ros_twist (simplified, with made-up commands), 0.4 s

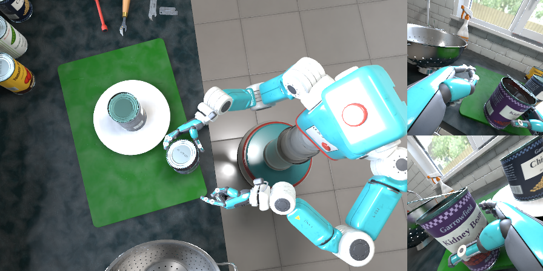R 383 -234 77, 74 67 -8, 67 -74 0, 63, tips 10 -17 76, 13 80 76, 3 81 75, -8 81 73, -19 78 60. L 390 -112 136, 10 -95 -31, -99 -11 0, 0, tips 22 -51 63, 19 -73 80, 3 -26 43, -7 -25 39, -15 -25 36. Camera 427 -112 1010, -12 -12 -99, -73 69 0

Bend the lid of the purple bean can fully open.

right_twist: {linear: {x: 0.049, y: 0.044, z: -0.001}, angular: {x: 0.00, y: 0.00, z: -0.04}}
right_gripper: {position: 0.063}
right_thumb: {thumb_x: 0.000, thumb_y: -0.010, thumb_z: -0.005}
right_index: {index_x: 0.000, index_y: 0.005, index_z: -0.003}
right_middle: {middle_x: 0.000, middle_y: -0.002, middle_z: 0.006}
right_ring: {ring_x: 0.003, ring_y: 0.001, ring_z: 0.001}
right_little: {little_x: -0.001, little_y: -0.001, little_z: 0.004}
left_twist: {linear: {x: -0.001, y: 0.000, z: 0.000}, angular: {x: 0.00, y: 0.00, z: 0.00}}
left_gripper: {position: 0.000}
left_thumb: {thumb_x: 0.000, thumb_y: 0.000, thumb_z: 0.000}
left_index: {index_x: 0.000, index_y: 0.000, index_z: 0.000}
left_middle: {middle_x: 0.000, middle_y: 0.000, middle_z: 0.000}
left_ring: {ring_x: 0.000, ring_y: 0.000, ring_z: 0.000}
left_little: {little_x: 0.000, little_y: 0.000, little_z: 0.000}
